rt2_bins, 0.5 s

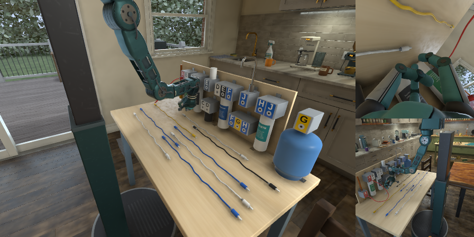R 491 190 73, 13 70 -70, 18 68 71, 27, tips 0 29 107, 16 9 152, -16 9 152. Base. Camera -134 -735 579, 47 75 -46, 85 -53 0

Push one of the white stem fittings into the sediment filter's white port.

0 134 126 122 126 123 141 209 128 128 128 128 128 128 128 128 128 128 128 128
